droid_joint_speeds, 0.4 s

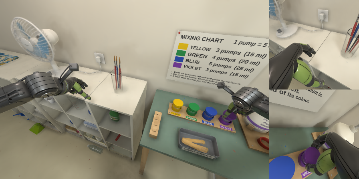R joints 46 76 -55 102 41 -85 93, 448 -517 79, 1 -1 -100, 41 -91 1, 51, tips 15 13 124, 24 78 125, 7 80 125, -10 43 56, -22 42 51. L joints 79 69 -78 124 50 -68 101, 500 245 194, 23 -40 -89, -86 -51 0, 80, tips 15 1 124, 24 -94 125, 6 -94 125, -10 -40 66, -21 -39 60. Torso joints 454. Base. Head 0 43. Camera 105 -1 578, 73 0 -68, 0 -100 0

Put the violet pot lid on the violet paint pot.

[-0.01, -0.01, 0.00, -0.01, -0.01, 0.01, 0.01, 0.29, -0.004, -0.079, 0.008, 0.001, 0.056, 0.003, 0.000, 0.054, 0.005, 0.001, -0.001, 0.004, 0.001, -0.001, 0.005, 0.00, 0.00, 0.00, 0.00, 0.00, 0.00, 0.00, 0.17, 0.000, 0.000, 0.000, 0.000, 0.000, 0.000, 0.000, 0.000, 0.000, 0.000, 0.000, 0.000, 0.000, 0.000, 0.000, 0.000, 0.000, 0.000, 0.000, 0.00, 0.00]
